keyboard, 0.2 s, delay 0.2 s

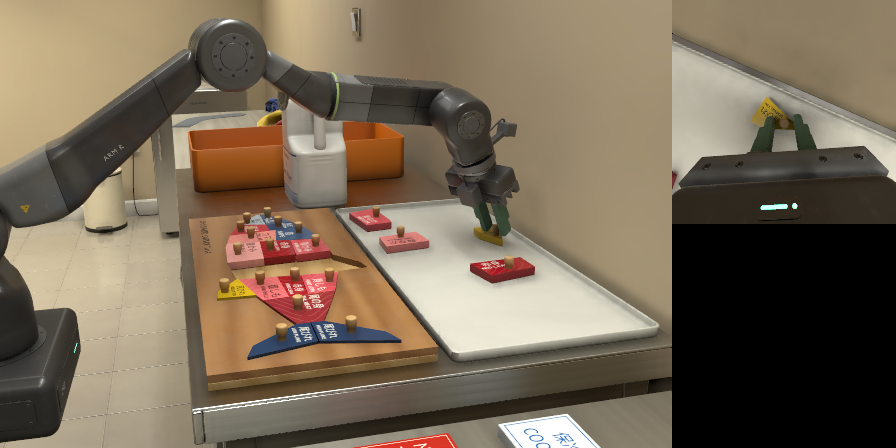R 267 381 1200, 34 89 30, 67 0 -74, 27. Base. Camera 417, -1 30 95, 100 2 0

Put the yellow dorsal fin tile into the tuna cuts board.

> x27
